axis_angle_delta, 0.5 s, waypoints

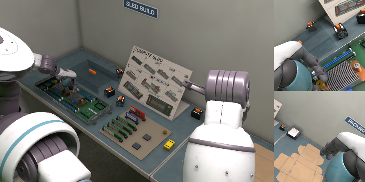R 428 -545 531, 0 0 -100, 100 0 0, 119, tips 21 -14 152, 30 130 154, 6 130 155. L 601 457 60, 0 1 -100, -100 0 0, 0, tips 8 -46 153, 36 -68 155, 9 -56 92. Base. Camera -206 -756 1133, 60 52 -60, 67 -75 2

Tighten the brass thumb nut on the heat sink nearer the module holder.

right position: 0.1 0.0 0.0; thumb: 0.0 0.0 0.0; index: 0.0 0.0 0.0
left position: 0.1 0.0 -0.1; gripper: 1.1; thumb: 0.7 1.0 0.0; index: -0.6 -1.2 0.1; middle: 0.0 0.0 0.0
base: 0.0 0.0 0.0
